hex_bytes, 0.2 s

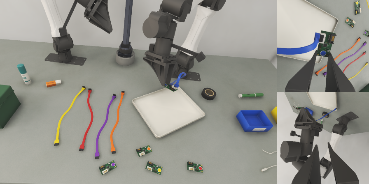R -77 288 572, 84 54 -7, -31 59 74, 21. L 133 408 461, -8 94 -34, -72 -29 -63, 24. Camera 570, 6 71 70, 100 -9 0

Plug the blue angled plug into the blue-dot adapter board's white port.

800800800800800800B8E82B8D06F5797880930BF1
